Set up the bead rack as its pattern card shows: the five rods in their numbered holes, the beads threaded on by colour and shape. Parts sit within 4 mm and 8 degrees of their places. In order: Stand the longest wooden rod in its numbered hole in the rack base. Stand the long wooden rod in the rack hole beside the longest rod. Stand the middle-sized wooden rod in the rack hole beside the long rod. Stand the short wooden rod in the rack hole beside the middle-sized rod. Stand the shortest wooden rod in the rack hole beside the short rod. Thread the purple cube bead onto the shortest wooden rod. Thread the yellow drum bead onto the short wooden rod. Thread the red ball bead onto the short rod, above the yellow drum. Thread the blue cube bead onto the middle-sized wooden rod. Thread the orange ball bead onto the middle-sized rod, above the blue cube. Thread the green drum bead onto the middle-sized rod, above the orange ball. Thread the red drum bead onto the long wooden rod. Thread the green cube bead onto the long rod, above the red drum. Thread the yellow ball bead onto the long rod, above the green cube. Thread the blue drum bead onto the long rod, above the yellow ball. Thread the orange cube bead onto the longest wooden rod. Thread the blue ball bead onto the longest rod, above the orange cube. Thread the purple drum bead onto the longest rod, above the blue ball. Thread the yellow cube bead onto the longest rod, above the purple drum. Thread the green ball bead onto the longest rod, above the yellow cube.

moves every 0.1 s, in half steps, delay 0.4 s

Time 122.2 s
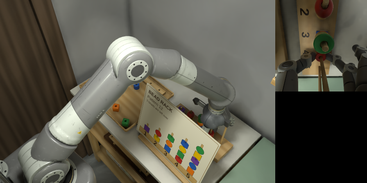C550 R564762413504600503575495566024t500474675i530595676m500521678r470595676e488630388

R500468500t500492500i500514493m500509500r500514492
R500450500t500495500i500520489r500517491
R500428500i500522486r500517490
R500408500t500499500i500516489r500515490
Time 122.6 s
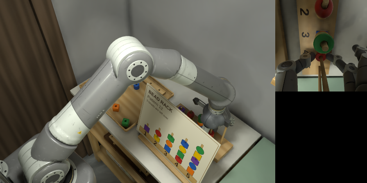C550 R564760413504600503575495566030t500471676i530595676m500525678r470595676e488629387

R498392499i500511492r500513490
R494382500i500506495r500510492
R485380506499496502500
R471384510499490502500i500503497
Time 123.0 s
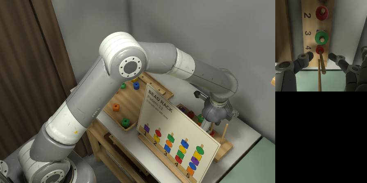C550 R564745413504600504575494566043t500466676i530618663m500532678r470614665e482622385

R452392514497486500500
R433402517497480500500
R414418522496474499500
R403434525496470499500
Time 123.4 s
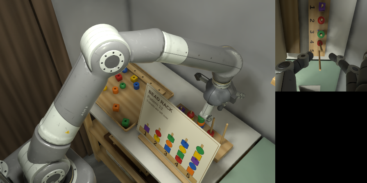C550 R560719414505600504573494569043t500466676i530621660m500532678r470624658e472612380

R393450531497468497500
R386464530497468497500
R383474530496466499500
R382484532496466499500
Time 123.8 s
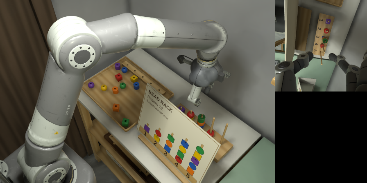C550 R543701419506600503559494581043t500466676i530622659m500532678r470624657e455601373

R381494533498472499500
R382502532500482500500
R383516530499492502500
R388532531
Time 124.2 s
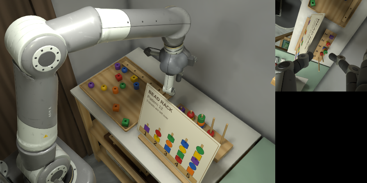C550 R517695425508600503536494593043t500466676i530622659m500532678r470624657e439595363

R397552529
R410570523
R429590519
R450606513
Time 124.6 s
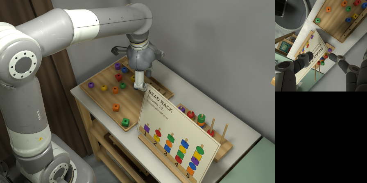C550 R492698432509600503528494596043t500466676i530622659m500532678r470624657e430593357

R472614508
R487618503
R496622502
R500620500
